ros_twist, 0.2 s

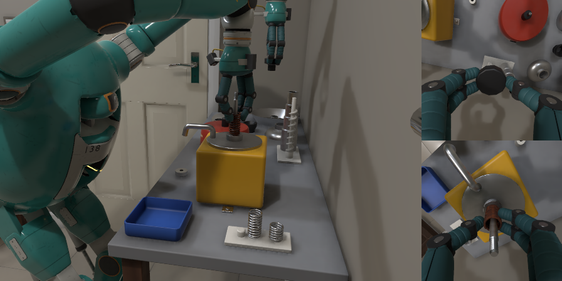R 517 -23 196, 0 -1 -100, 38 92 -1, 18, tips 0 -18 145, 12 17 146, -12 17 147. L 555 239 303, 0 0 -100, -32 95 0, 34, tips 0 26 145, 12 -25 146, -12 -25 146. Camera 690 -731 368, -29 91 -31, 95 31 1

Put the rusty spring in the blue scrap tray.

right_twist: {linear: {x: 0.000, y: 0.000, z: 0.000}, angular: {x: 0.00, y: 0.00, z: 0.00}}
right_gripper: {position: 0.002}
right_thumb: {thumb_x: 0.000, thumb_y: 0.008, thumb_z: -0.002}
right_index: {index_x: 0.000, index_y: -0.006, index_z: -0.001}
right_middle: {middle_x: 0.000, middle_y: -0.008, middle_z: -0.003}
left_twist: {linear: {x: 0.000, y: 0.000, z: 0.000}, angular: {x: 0.00, y: 0.00, z: 0.00}}
left_gripper: {position: 0.019}
left_thumb: {thumb_x: 0.000, thumb_y: 0.000, thumb_z: 0.000}
left_index: {index_x: 0.000, index_y: 0.000, index_z: 0.000}
left_middle: {middle_x: 0.000, middle_y: 0.000, middle_z: 0.000}
